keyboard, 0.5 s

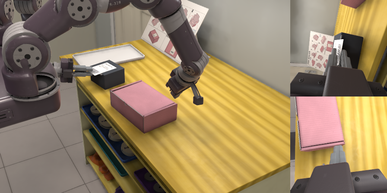R 101 594 1026, -18 80 58, 81 -21 55, 0. L -244 657 1331, 95 16 25, -14 98 -11, 12. Base. Camera 737, 0 51 86, 100 1 0

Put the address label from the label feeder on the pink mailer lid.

L> a1 x7
